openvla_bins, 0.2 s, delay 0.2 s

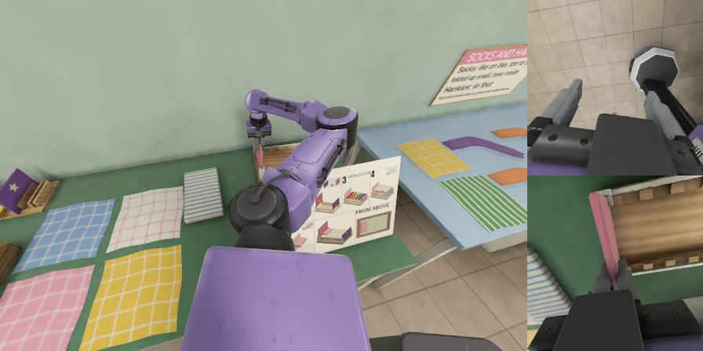R -19 -125 851, 0 67 74, 98 -14 12, 12. L -252 621 -107, 0 67 74, 7 -74 67, 94. Base. Head -86 48. Camera 688, 0 -67 -74

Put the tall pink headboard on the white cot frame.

128 129 129 128 128 128 108 128 128 128 128 128 128 255 128 128 128 128 128
